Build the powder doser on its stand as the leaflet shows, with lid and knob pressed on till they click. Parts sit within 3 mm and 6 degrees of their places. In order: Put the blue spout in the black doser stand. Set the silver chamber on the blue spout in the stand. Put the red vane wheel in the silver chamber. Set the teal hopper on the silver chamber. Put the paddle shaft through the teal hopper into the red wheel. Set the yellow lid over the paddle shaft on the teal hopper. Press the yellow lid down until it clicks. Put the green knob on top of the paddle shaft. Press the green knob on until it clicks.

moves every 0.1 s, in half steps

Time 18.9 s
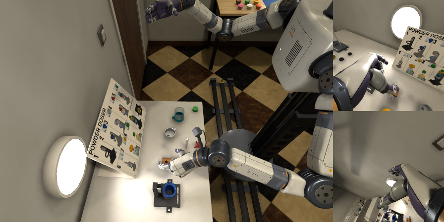C554 R493598448495490401400500505096t515488623i521606624m504606625r487607622l472604602e584655508 L499684328457574552577500564054t515500624i515407625m506457574r490460566l478461560e617660291

L493500568500540500500e471474487
L493500568500540500500
L493500568500538500500
L493500568500538500500
L493500568500540500500
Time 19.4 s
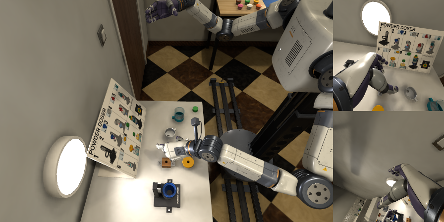C554 R493598448495490401400500505096t515488623i521606624m504606625r487607622l472604602e584655508 L498684346478574563594500533054t515500624i515407625m506457574r490460566l478461560e608655290

L494504566500540500500
L494510562500540500500
L494518558500538500500
L495528550498538500500
L496538546498540500500
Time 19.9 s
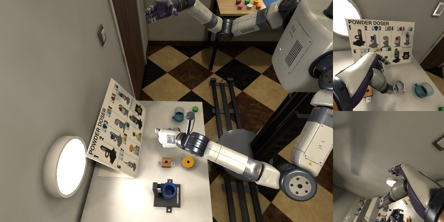C554 R493598448495490401400500505096t515488623i521606624m504606625r487607622l472604602e584655508 L498688362501575566600500498054t515500624i515407625m506457574r490460566l478461560e597656296

L495546536500540500500
L493554531500538500500
L493560527498538502500
L495564526498538502500
L496568522500536502500
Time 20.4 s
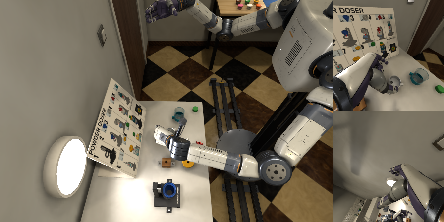C554 R493598448495490401400500505096t515488623i521606624m504606625r487607622l472604602e584655508 L497702370524575561593500464054t515500624i515407625m506457574r490460566l478461560e586660309

L496568522500532500500
L499560514498520500500
L501548506498508502500
L502528498
L500510496
